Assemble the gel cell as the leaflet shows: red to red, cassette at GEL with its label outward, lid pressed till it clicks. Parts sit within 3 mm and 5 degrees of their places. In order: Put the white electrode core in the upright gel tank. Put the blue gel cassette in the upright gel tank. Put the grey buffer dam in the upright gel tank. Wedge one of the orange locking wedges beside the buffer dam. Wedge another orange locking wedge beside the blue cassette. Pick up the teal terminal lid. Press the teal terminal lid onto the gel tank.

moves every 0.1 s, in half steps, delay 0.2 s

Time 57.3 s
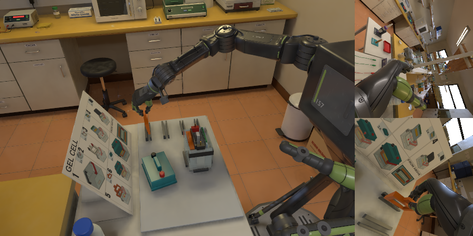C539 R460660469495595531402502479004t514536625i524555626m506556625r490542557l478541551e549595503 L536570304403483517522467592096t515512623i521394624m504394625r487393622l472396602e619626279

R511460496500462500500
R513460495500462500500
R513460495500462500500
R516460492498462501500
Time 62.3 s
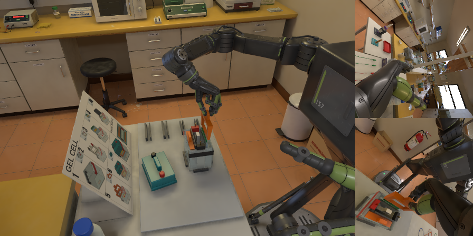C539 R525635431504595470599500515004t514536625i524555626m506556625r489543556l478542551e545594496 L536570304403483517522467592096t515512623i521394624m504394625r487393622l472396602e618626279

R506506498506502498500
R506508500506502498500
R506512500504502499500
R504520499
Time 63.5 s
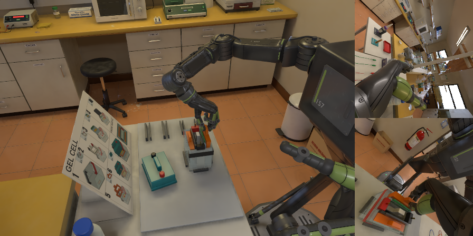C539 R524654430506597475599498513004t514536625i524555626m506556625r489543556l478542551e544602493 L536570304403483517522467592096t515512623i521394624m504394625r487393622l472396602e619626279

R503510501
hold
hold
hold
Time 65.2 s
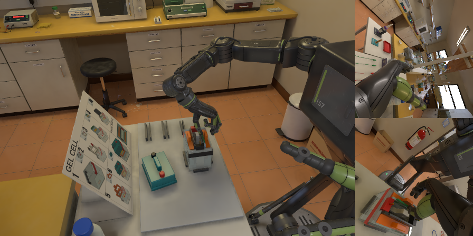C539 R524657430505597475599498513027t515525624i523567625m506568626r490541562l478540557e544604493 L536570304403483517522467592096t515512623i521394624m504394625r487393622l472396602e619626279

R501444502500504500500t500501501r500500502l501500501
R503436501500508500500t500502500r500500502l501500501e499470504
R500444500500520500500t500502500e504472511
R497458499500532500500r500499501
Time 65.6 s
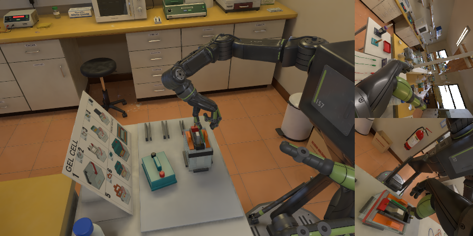C539 R524646430505597474599498510028t515525625i523567625m506567626r490541565l479540559e544599494 L536570304403483517522467592096t515512623i521394624m504394625r487393622l472396602e619626279

R493468498498538501500
R488470496498540501500
R483474493500538500500
R480480492500538500500
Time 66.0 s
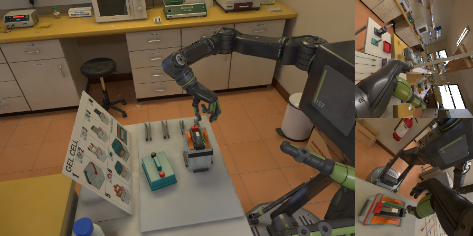C539 R522639429497596474599498483027t516526625i523567625m506567626r490540566l479540559e547596499 L536570304403483517522467592096t515512623i521394624m504394625r487393622l472396602e619626279

R477486489498538501500e504494511
R476490487498538501500e508490510
R475494490498538501500
R473500490498538501500
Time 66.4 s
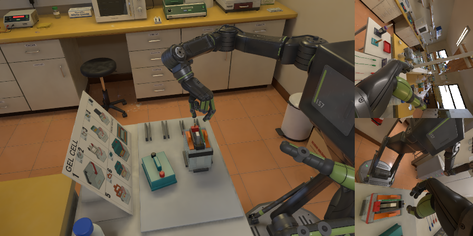C539 R516636427490596475590498456027t516526625i523567625m506567626r490540566l479540559e548595501 L536570304403483517522467592096t515512623i521394624m504394625r487393622l472396602e619626279

R473504488500538500500
R474504488500538500500
R474506488499540503500
R475508490499538503500
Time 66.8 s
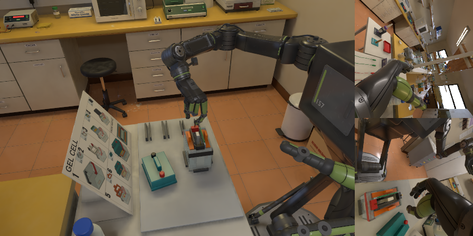C539 R510636424483596479573498432027t516526625i523567625m506567626r490540566l479540559e549595502 L536570304403483517522467592096t515512623i521394624m504394625r487393622l472396602e619626279

R477510489501538502500
R477512489501538502500e502496506
R477512489498538501500e503490501
R475510490498538501500e501494502
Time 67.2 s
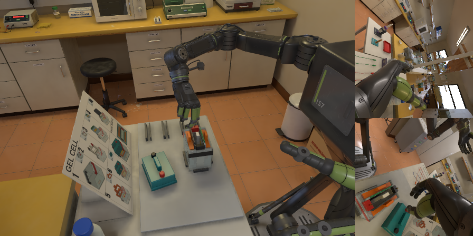C539 R504639422477596486550499413027t516526625i523567625m506567626r490540566l479540559e550595504 L536570304403483517522467592096t515512623i521394624m504394625r487393622l472396602e619626279

R477514489501538502500
R479514488501538502500
R477514489501538502500
R476514487499538503500
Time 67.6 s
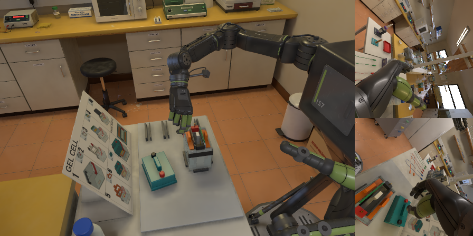C539 R498643419473596493523499403027t516526625i523567625m506567626r490540566l479540559e550594504 L536570304403483517522467592096t515512623i521394624m504394625r487393622l472396602e619626279

R479516488498538501500
R479518488500538500500
R479518488500540500500e490484484
R479518488500540500500
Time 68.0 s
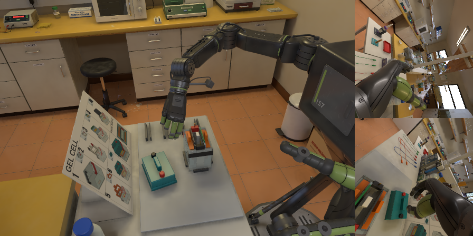C539 R492647417472596501494499400027t516526625i523567625m506567626r490540566l479540559e549593502 L536570304403483517522467592096t515512623i521394624m504394625r487393622l472396602e619626279

R480518490501538502500
R481520490501538502500
R481522490500538500500
R480522490500540500500
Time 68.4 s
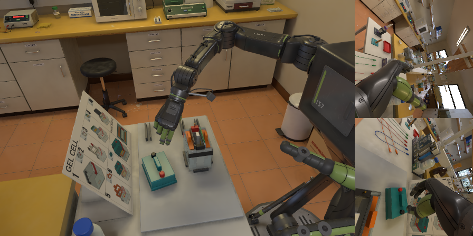C539 R487651415472596510466500406027t516526625i523567625m506567626r490540566l479540559e546591498 L536570304403483517522467592096t515512623i521394624m504394625r487393622l472396602e618626279

R480524492500540500500
R482522491500538500500
R483522493500538500500
R483524493503540501500
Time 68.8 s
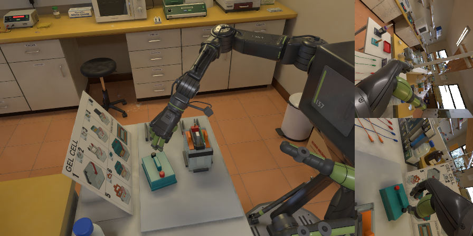C539 R483657413476596517440500420027t516526625i523567625m506567626r490540566l479540559e543593491 L536570304403483517522467592096t515512623i521394624m504394625r487393622l472396602e618626279

R483526493503540501500
R487526494500538500500
R488524496500536500500e489512462
R490522497500532500500e488510460 Le501500502
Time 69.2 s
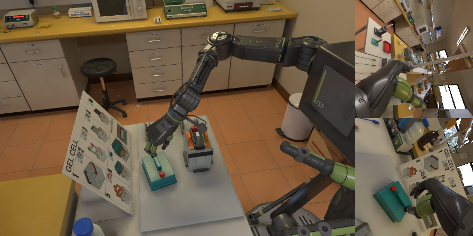C539 R479662411482595524419500441027t516526625i523567625m506567626r490540566l479540559e539597483 L536570304403483517522467592096t515512623i521394624m504394625r487393622l472396602e618626279

R495520498501526502500
R498522501502520499500
R498512501500512500500
R500512500500508500500
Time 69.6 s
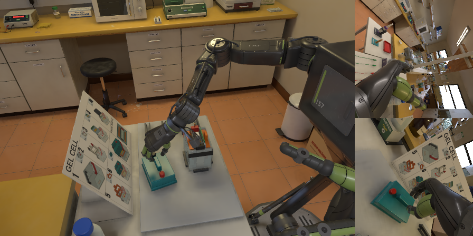C539 R478667410488595528409500459027t516526625i523567625m506567626r490540566l479540559e537600476 L536570304403483517522467592096t515512623i521394624m504394625r487393622l472396602e618626279

R501508504
hold
hold
hold
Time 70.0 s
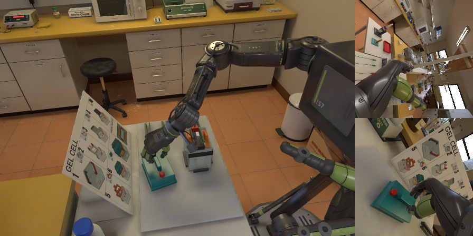C539 R477669410489595528407500462027t516526625i523567625m506567626r490540566l479540559e537601475 L536570304403483517522467592096t515512623i521394624m504394625r487393622l472396602e618626279

hold
R501498502
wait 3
R501512504t499499500i500502500m500502500
R500526506503500501500
R499532504
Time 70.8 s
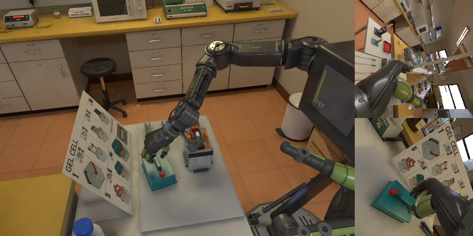C539 R477670410489595528407500462027t515526625i523568625m506568626r490540566l479540559e537601474 L536570304403483517522467592096t515512623i521394624m504394625r487393622l472396602e619626279

R499526503
R503514503
R503502503
hold
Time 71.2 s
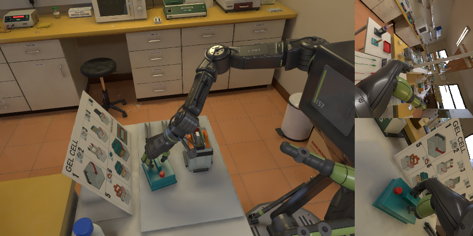C539 R477676411488595530407500462029t515525625i523569626m506569626r490540566l479540559e537605473 L536570304403483517522467592096t515512623i521394624m504394625r487393622l472396602e618626279

R501498502
Rt500507500i500495500m500494500
hold
Ri500494500m500494500
Rt500506500i500494500m500494500
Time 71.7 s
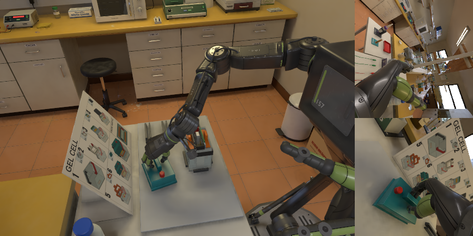C539 R477676411488595529407500462021t515529625i523566626m506565626r490540566l479540559e537605473 L536570304403483517522467592096t515512623i521394624m504394625r487393622l472396602e618626279

Rt500505500i500494500m500494500
Rt500501500i500494500m500494500
Rt500503499i500498500m500498499
Rt501513496i499495498m500495497r500500499l500500499
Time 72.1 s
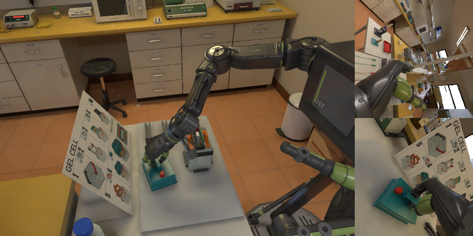C539 R477676411488595529407500462013t515532625i524560626m506560627r490540566l479540559e537605473 L536570304403483517522467592096t515512623i521394624m504394625r487393622l472396602e618626279

Rt502523491i499492496m500492495r500500497l500500497
Rt503528489i498489495m499488494
R501496502t503526490r500500497
R501484502r500500497l501501498
R503470501498498501500i498488496l501501498
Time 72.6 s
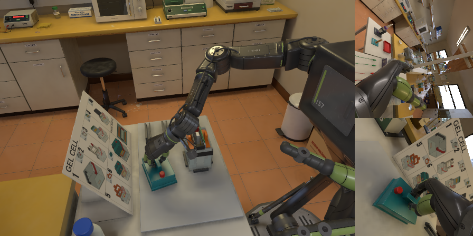C539 R477676411488595529407500462010t515534624i524560625m506560626r490540563l478540556e537605473 L536570304403483517522467592096t515512623i521394624m504394625r487393622l472396602e618626279

R503464501498488501500t503524490r500501497l501501498
R505464502500476500500e504476522
R505466502500468500500r500501497l500500498e506472528
R503464503500464500500
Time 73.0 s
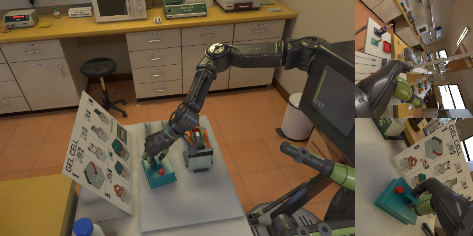C539 R477671411486595528410500456010t515535624i524560625m506560626r490540560l479541554e538601477 L536570304403483517522467592096t515512623i521394624m504394625r487393622l472396602e619626279

R506468504500464500500
R505464502498462501500t502524491i498487495r500501498l500501498
R508466504498462501500
R506466504498464501500
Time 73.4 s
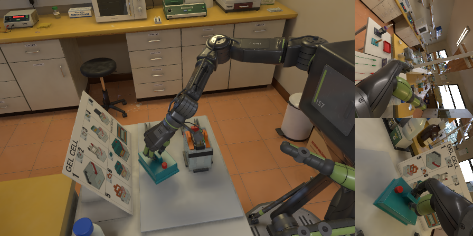C539 R477664411479595524425500434010t515535624i524560626m506560626r490541558l478541552e539596484 L536570304403483517522467592096t515512623i521394624m504394625r487393622l472396602e619626279

R506468504500462500500r500502499
R508466506500462500500
R509466507500462500500
R510468505500462500500
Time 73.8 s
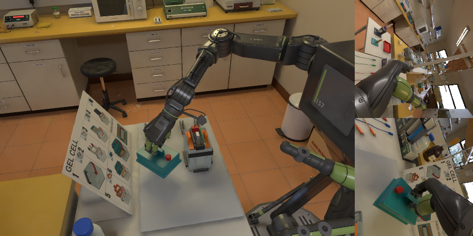C539 R478657411473595517447500415010t515534624i524560625m506560626r490543556l478542551e542593489 L536570304403483517522467592096t515512623i521394624m504394625r487393622l472396602e619626279

R509468507500462500500
R512470509500462500500
R512470509500462500500
R513470508500462500500e505500507
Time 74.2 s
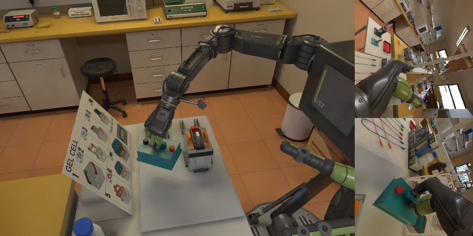C539 R480651412470595509473500404010t515534624i524560625m506560626r490543556l478542551e544592493 L536570304403483517522467592096t515512623i521394624m504394625r487393622l472396602e619626279

R514470510500462500500
R517470511501462502500
R519472510501462502500
R519474510500462500500
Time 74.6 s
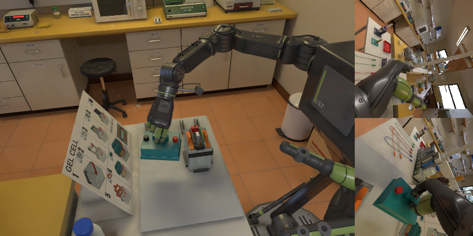C539 R482645413469595500501500400010t515534624i524560625m506560626r490543556l478542551e545593495 L536570304403483517522467592096t515512623i521394624m504394625r487393622l472396602e618626279

R519476510500462500500
R521478512500462500500
R524478513500462500500
R524480513500462500500
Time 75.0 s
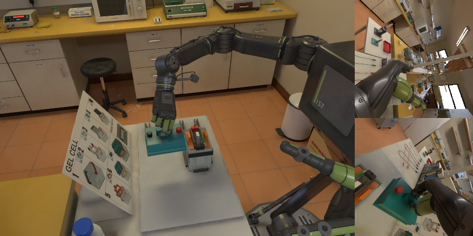C539 R486640415470595491529500404010t515534624i524560625m506560626r490543556l478542551e544595495 L536570304403483517522467592096t515512623i521394624m504394625r487393622l472396602e618626279

R524484513500462500500e493496487
R526486514500462500500e494492489
R526486514500462500500
R527488516500462500500
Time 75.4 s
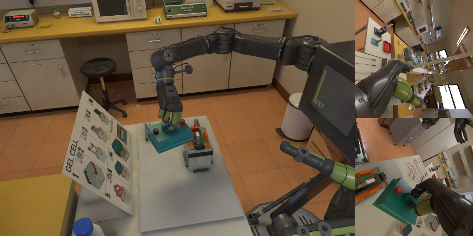C539 R491636418474595482556500417010t515534624i524560625m506560626r490543556l478542551e544594494 L536570304403483517522467592096t515512623i521394624m504394625r487393622l472396602e618626279

R527490516500462500500
R529494515502462499500
R528496513502464499500
R528498513500464500500
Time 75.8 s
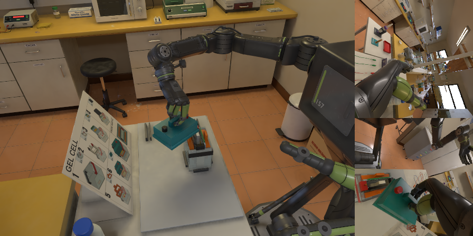C539 R497634421480595475577500437010t515534624i524560625m506560626r490543556l478542551e543595492 L536570304403483517522467592096t515512623i521394624m504394625r487393622l472396602e618626279

R529500515500462500500
R529500515500462500500e493498487
R528502513500462500500e496496489
R528502513500462500500e493500487
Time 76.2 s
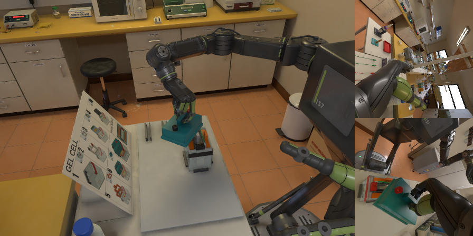C539 R503634423488595471592500461010t515534624i524560625m506560626r490543556l478542551e542595490 L536570304403483517522467592096t515512623i521394624m504394625r487393622l472396602e619626279

R526504514500464500500e497502491
R526506512500464500500e496500489
R524506513501466502500
R523506511503470501500
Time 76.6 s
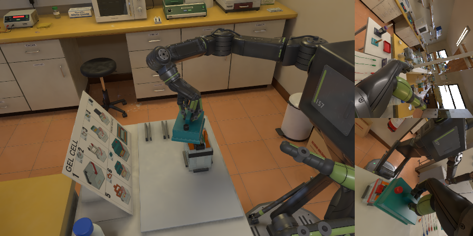C539 R509636426496595468599500488010t515534624i524560625m506560626r490543556l478542551e541595489 L536570304403483517522467592096t515512623i521394624m504394625r487393622l472396602e618626279

R520504510502476499500
R515504507499480498500
R515504507500486500500
R513504506500492500500
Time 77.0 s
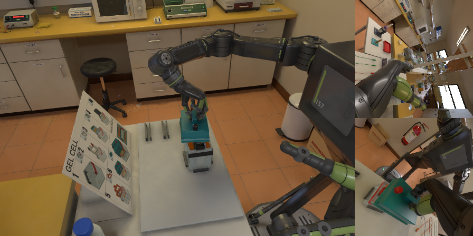C539 R513637428503595469600500510010t515534624i524560625m506560626r490543556l478542551e541596488 L536570304403483517522467592096t515512623i521394624m504394625r487393622l472396602e618626279

R508502506
R505498502
hold
hold
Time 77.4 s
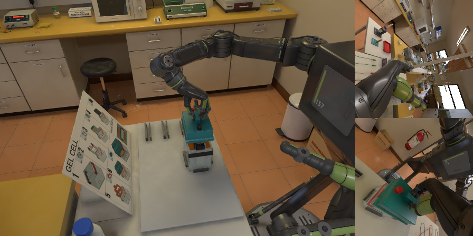C539 R515638429505595469599500515010t515534624i524560625m506560626r490543556l478542551e541596489 L536570304403483517522467592096t515512623i521394624m504394625r487393622l472396602e618626279

R502504499501498502500
R504512499503496501500
R504518499503496501500
R504522499
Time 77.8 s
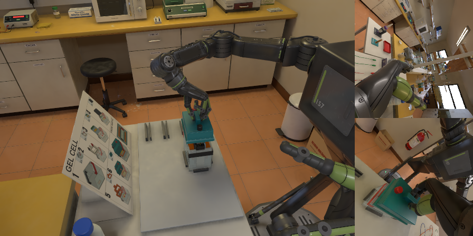C539 R515640429505595470599500516010t515534624i524560625m506560626r490543556l478542551e541597488 L536570304403483517522467592096t515512623i521394624m504394625r487393622l472396602e618626279

R503530501
R503534501
R503530501501500502500e499508498
R501520502e499500498
